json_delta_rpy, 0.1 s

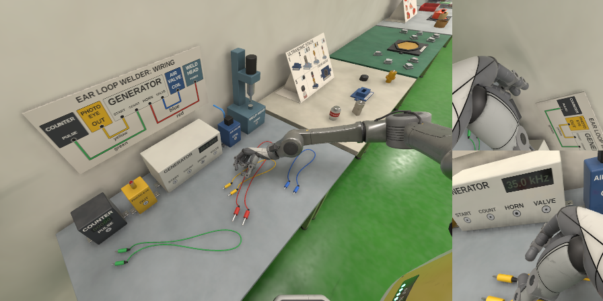R 607 -217 60, 9 74 -67, 99 -15 -4, 9, tips 17 32 122, 18 69 124, 7 47 80, -10 43 72. L 534 385 475, 62 -77 -14, -66 -61 44, 104, tips 9 10 133, 25 -112 135, 6 -113 135, -11 -113 131. Base. Camera 248 144 704, 54 -45 -71, -70 -71 -7

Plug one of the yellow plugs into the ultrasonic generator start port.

{"right": {"position": {"x": 1.2, "y": 4.2, "z": -3.0}, "rotation": {"roll": -0.4, "pitch": 0.3, "yaw": 0.0}}, "left": {"position": {"x": -0.3, "y": 0.1, "z": 0.1}}}
